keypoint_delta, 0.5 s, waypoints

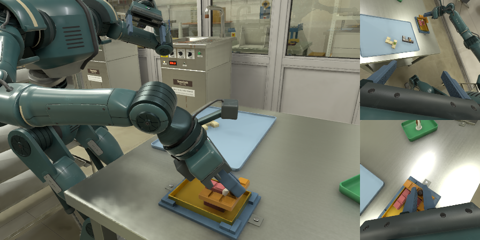R 82 293 383, 61 78 11, 20 -2 -98, 15. L -116 78 929, 8 68 -73, -84 -34 -42, 110. Base. Camera 366, -2 39 92, 100 5 0

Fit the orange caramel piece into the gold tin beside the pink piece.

R506515509490511480489507489 B500500500
